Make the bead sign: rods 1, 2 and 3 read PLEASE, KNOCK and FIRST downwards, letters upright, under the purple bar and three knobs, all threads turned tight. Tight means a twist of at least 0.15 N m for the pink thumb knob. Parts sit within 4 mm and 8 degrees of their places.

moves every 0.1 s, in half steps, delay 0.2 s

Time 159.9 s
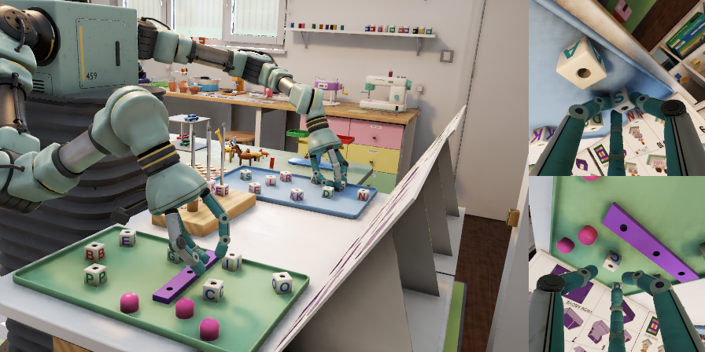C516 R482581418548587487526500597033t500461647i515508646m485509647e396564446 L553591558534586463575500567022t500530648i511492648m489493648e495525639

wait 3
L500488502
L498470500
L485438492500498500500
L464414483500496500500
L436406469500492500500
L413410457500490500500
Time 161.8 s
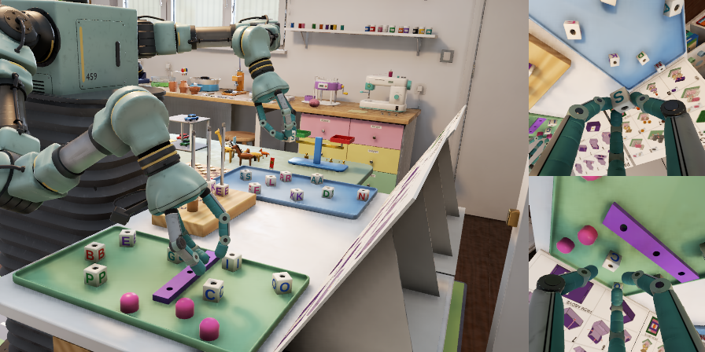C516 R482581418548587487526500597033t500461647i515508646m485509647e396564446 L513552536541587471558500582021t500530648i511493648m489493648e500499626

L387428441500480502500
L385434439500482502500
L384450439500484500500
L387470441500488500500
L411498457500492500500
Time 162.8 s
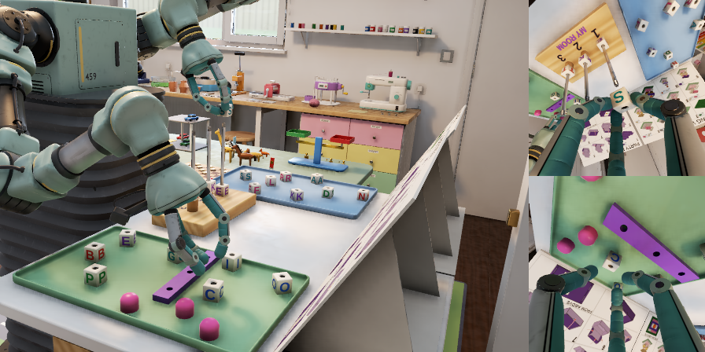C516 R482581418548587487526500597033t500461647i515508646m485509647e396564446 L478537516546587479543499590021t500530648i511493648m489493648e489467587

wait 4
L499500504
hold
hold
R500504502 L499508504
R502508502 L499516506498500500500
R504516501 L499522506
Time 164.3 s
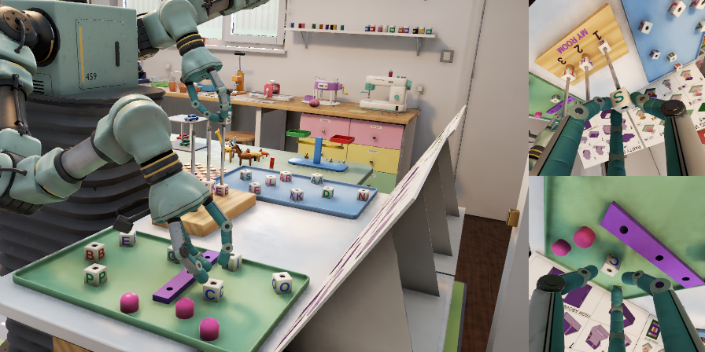C516 R483584417548587488525500597033t500461647i515508646m485509647e397565447 L477541516545586478543501590021t500530648i511493648m489493648e491470586

R506524501 L499586504
R504518503500500500500 L499600504498502500500
R502516500 L497608504
R502512502 L497610504e510594461
R502508502 L497608504
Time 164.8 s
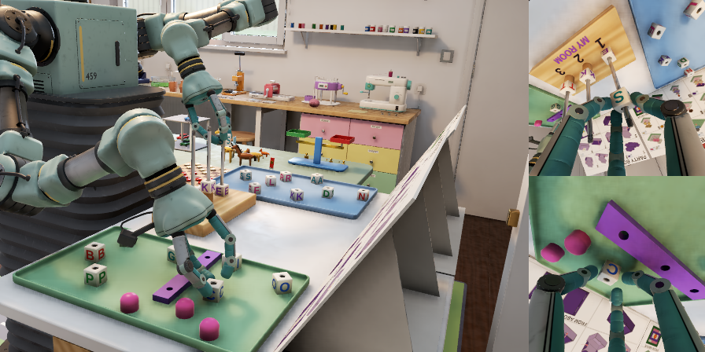C516 R485590417548587487524500597033t500461647i515508646m485509647e397566448 L477554516544586475545502589021t500530648i511493648m489493648e494481584

L499600504
L499580504
L500556502
L498532502
hold
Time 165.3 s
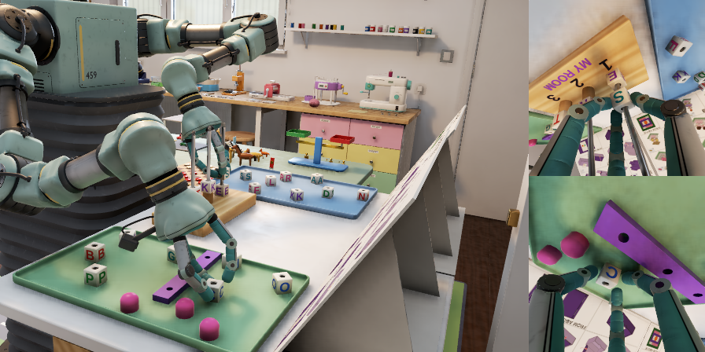C516 R485591417548587488525500597033t500461647i515508646m485509647e397566449 L477574516544586475545502589022t500530648i511493648m489493648e497498580

hold
L499502504
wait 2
Rt500505500i497499500m503498500
hold
Rt500505500
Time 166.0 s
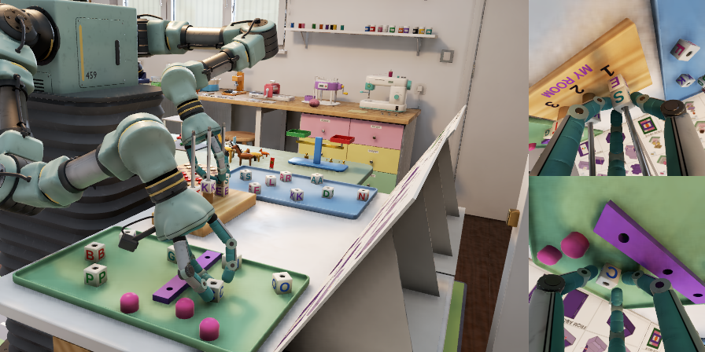C516 R485591417548587488525500597033t500461647i515508646m485509647e397566449 L477578516544586475545503589022t500530648i511493648m489493648e497502580

Rt500505500i497499500m503499500
Rt500505500i497498500m503499500
Rt500505500m503498500
hold
Rt500505500i498497500m502497500
Rt500506499i499496500m502495499
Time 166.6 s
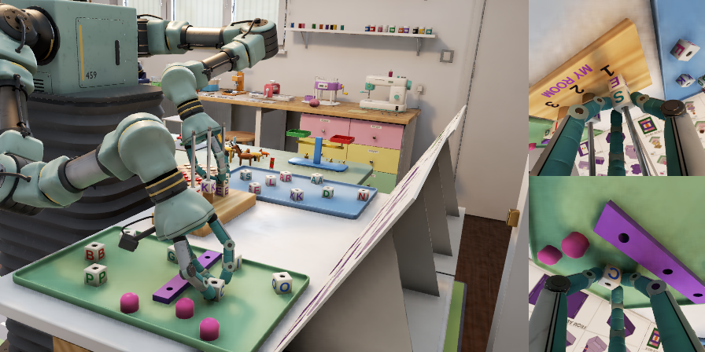C516 R485591417548587488525500597022t500468647i511507647m490507648e397566449 L477578516544586475545503589022t500530648i511493648m489493648e497502580

Rt500507499i499495500m502494499
Rt500509498i498494499m503493497
Rt500509497i497493497
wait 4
Lt500505499i503498500m497498500
Lt500504499
hold
Lt500505500
Lt500506500i501500499m499500499
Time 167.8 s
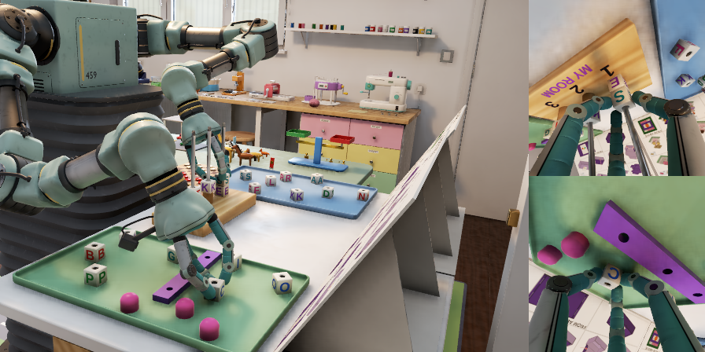C516 R485591417548587488525500597020t500468648i510506648m490506648e397566449 L477578516544586475545503589027t500534647i513491648m487492648e497502580

Lm499500499
hold
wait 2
R499482504 L498500502
R499462508e507490491 L494498501
R496432526 L485494506
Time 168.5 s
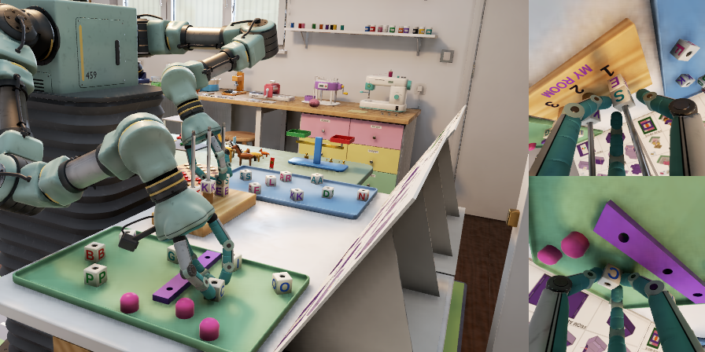C516 R485591417548587488525500597020t500468648i510506648m490506648e397566449 L477578516544586475545503589033t500540647i514491647m486491647e497502580

R493412549 L471488516
R488404581500504500500 L451476531
R485410607500506500500 L439472546500498500500
R482416623500508500500e513484494 L462484565500492500500
R483420631500508500500e516474486 L503504579500482498500
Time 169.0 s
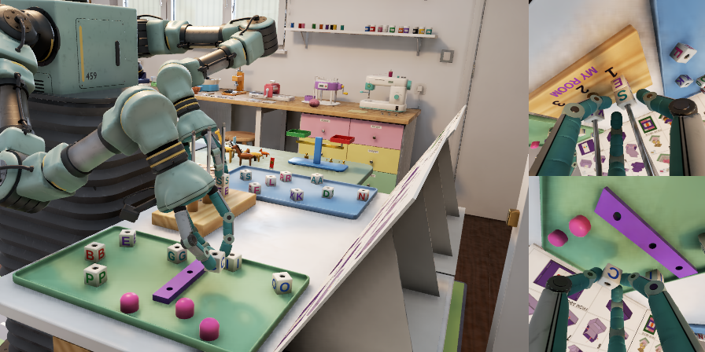C516 R485579423548587487525500597020t500468648i510506648m490506647e399564447 L473576517544586475545503589033t500540647i514491647m486491647e496499578

R485420633500508500500e517448466 L544524585499468496500
R485420635500508500500e518418446 L571536583499458496500
R483422635500508502500e522388434 L582540578499452496500
R479424634502510502500e533368440 L588536573501450496500
R479424634502510502500e547358454 L595524568501450494500
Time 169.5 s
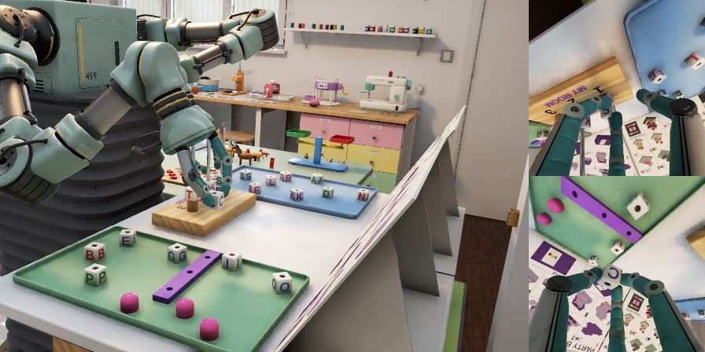C516 R482564444548586485530500595020t500468648i510506648m490506647e403557443 L472576530548585479536503593033t500540647i514491647m486491647e497496582

R479424634502510502500e555348468 L600510563501450494500
R479424634502510502500e564342487 L605500559501450494500
R479424634502510502500 L609496556501448494500
R478428636502510502500 L611498554503448496500
R478434638502508500500 L612500552503448496500
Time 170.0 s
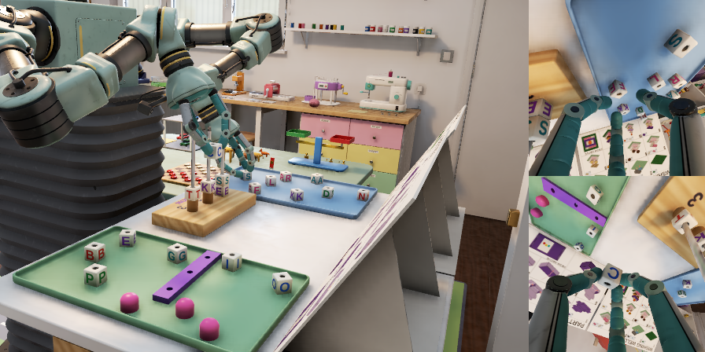C516 R478547473547586481536501593020t500468648i510506648m490506647e414528436 L493580545555584499499502600033t500540647i514491647m486491647e500497595

R480450641500508500500e575376565 L612504552503450496500
R479468634500506500500e570402577 L611504554503450494500
R483496607 L609506554503450494500
R488518571 L611506554503450494500
R493524535 L613506555503454496500
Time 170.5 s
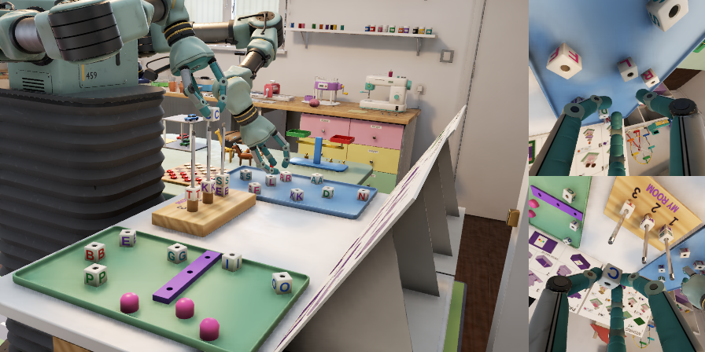C516 R474535499546586479542500591020t500468648i510506648m490506647e432498448 L515580556554582520465501594033t500540647i514491647m486491647e501496603

L611506554503460496500
R499508508 L594504548502472498500
L571504539500484498500
L541502524
L520502513
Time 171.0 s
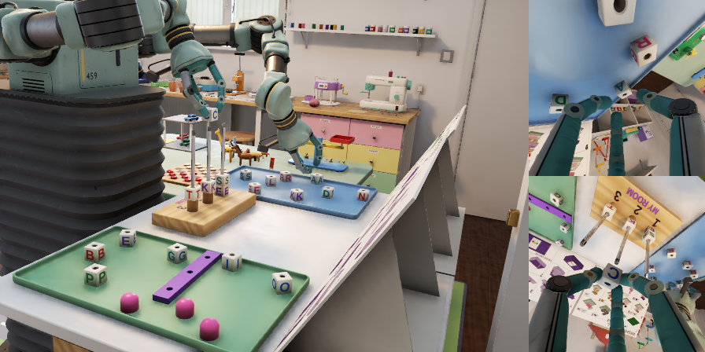C516 R473538507546586478543500590020t500468648i510506648m490506647e437495454 L537581566547580537439500579033t500540647i514491647m486491647e501499606

hold
hold
L499502504
hold
hold
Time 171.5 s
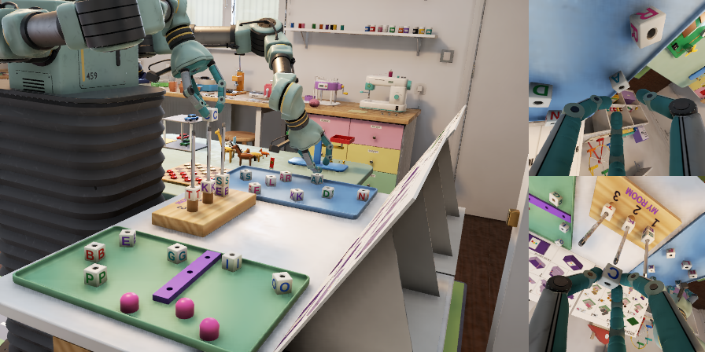C516 R473538508546586479543500591020t500468648i510506648m490506647e437496454 L542581569546580538436500577033t500540647i514491647m486491647e501500608

hold
hold
R500502502
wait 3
R497510504 L500504502
R497518506 L501510504
R497524506500500502500 L503518505500498500500
R499524506 L505526507
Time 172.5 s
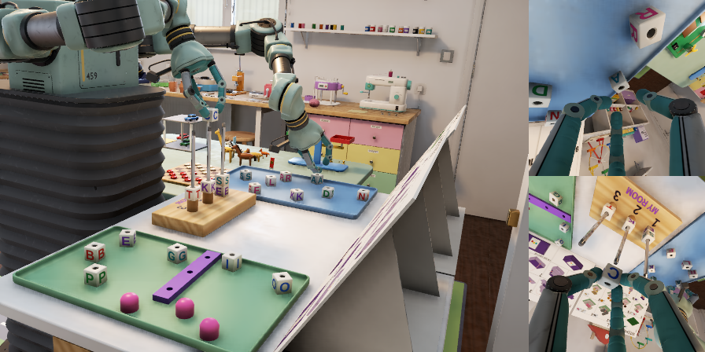C516 R473538508546586479543500591020t500468648i510506648m490506647e437496454 L542581569546580538436500577033t500540647i514491647m486491647e501500608

R499526504 L507530507
R499532504 L505534509
R497552504e492560485 L505532509
R498572502500500502500e490578488 L505528509
R500592502e486602486 L505524507
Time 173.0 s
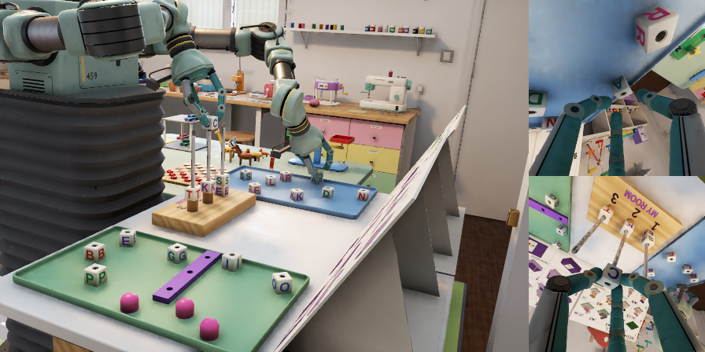C516 R473543508545587479543500591020t500468648i510506648m490506647e438500454 L543586570546580539436500576033t500540647i514491647m486491647e502503608

R500604502e481616491 L503522507
R499610504e473626488 L503518505
R497606504e467626491 L501512504
R497584504e468600495 L501508504
R497560504e471576494
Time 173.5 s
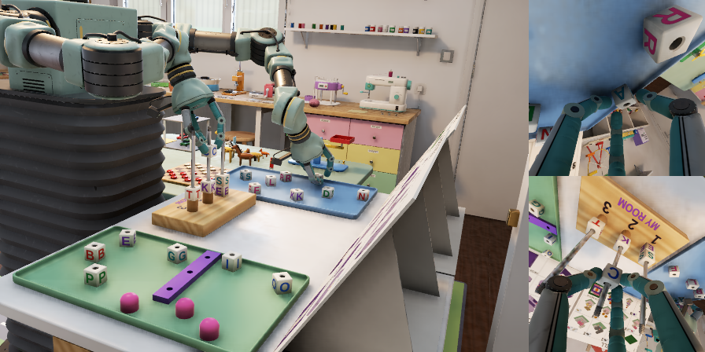C516 R473558508544587478543501590020t500468648i510506648m490506647e437517454 L544590571546580539436500577033t500540647i514491647m486491647e502507608

R497534504e477546493
Re481528489
hold
hold
Rt500507499m501499499
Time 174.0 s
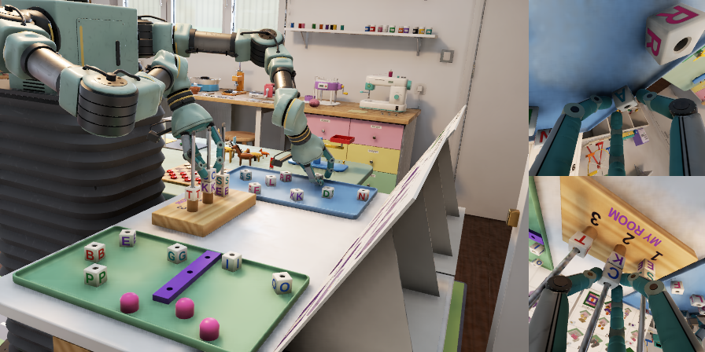C516 R473572508544587478543501590020t500468648i510506648m490506647e434531455 L544591571546580539436500577033t500540647i514491647m486491647e502507607

Rt500509498m502498499
Rt500510497m503498498 Lt500494500i498502500m502502500
Rm503496498 Lt500495500
Rt500510497m503495498 Lt500495500i498502500m502502500
Rt500510497i498495498m503493497 Lt500495500i497501500m503502500
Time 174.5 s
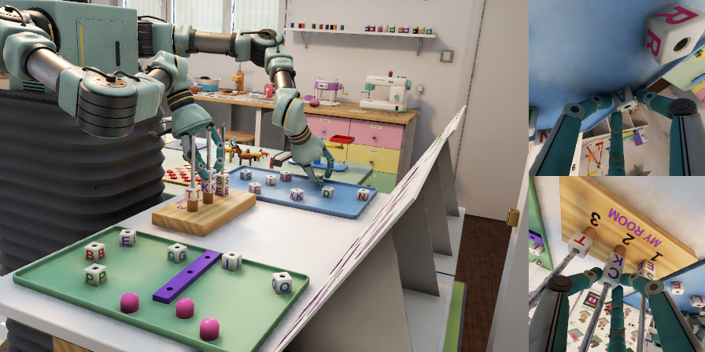C516 R473572508544587478543501590021t500468648i510506648m491507647e434531455 L544591571546580539436500577033t500540647i514491647m486491647e502507608

Lt500495500i497501500
Lt500495500i497502499m503502499
Lt500495500i497503499m503502499
Lt500494499
Lt500493499i498504500m503503500
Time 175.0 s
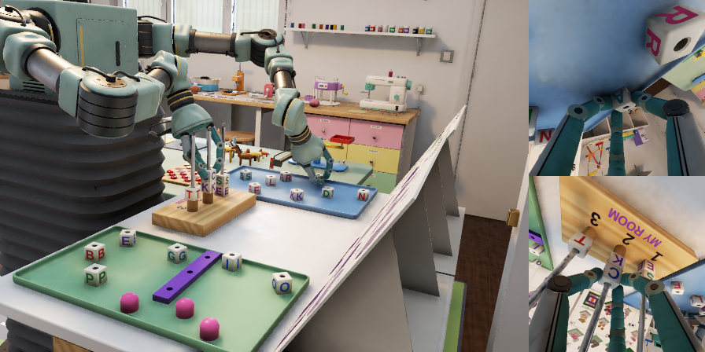C516 R473572508544587478543501590020t500469648i511506648m491506647e434531455 L544591571546580539436500577023t500532647i511493647m488493648e502507608

Lt500492498i499505499m502504499
Lt500491498i498506499m503505499
Li497507497m504507497
hold
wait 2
Rt500495500i503501500m497501500
